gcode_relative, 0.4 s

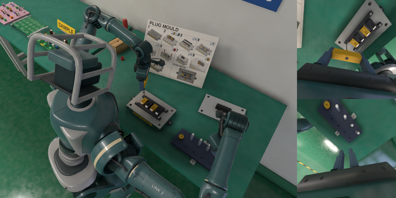R 381 -401 181, -1 0 -100, 97 -24 -1, 16. L 361 78 154, 0 -1 -100, -74 -67 1, 76. Base. Camera -48 -517 944, 37 49 -79, 82 -57 2

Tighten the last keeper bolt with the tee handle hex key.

T2 G91 G1 X1.0 Y0.4 Z0.9 A0.1 B-0.6 C-29.9 S65.8
